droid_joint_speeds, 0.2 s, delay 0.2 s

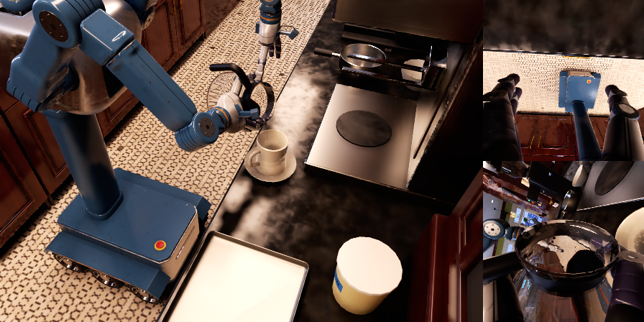R joints 144 5 100 86 -70 18, 600 -30 190, 22 95 -23, 38 -30 -88, 94, tips 0 -57 145, 12 50 147, -12 59 146. L joints 155 0 95 0 -59 90, 547 225 126, 0 0 -100, 0 -100 0, 126, tips 0 75 145, 12 -74 147, -12 -74 147. Torso joints 659. Camera 850 -778 785, -25 65 -72, 93 37 1

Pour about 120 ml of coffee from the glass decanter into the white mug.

[-0.05, 0.00, -0.05, -0.02, -0.05, 0.19, 0.37, 0.000, 0.007, -0.003, 0.000, 0.000, 0.000, 0.000, 0.005, 0.002, 0.00, 0.00, 0.01, 0.00, 0.00, 0.00, 0.00, 0.000, 0.000, 0.000, 0.000, 0.000, 0.000, 0.000, 0.000, 0.000, 0.000]
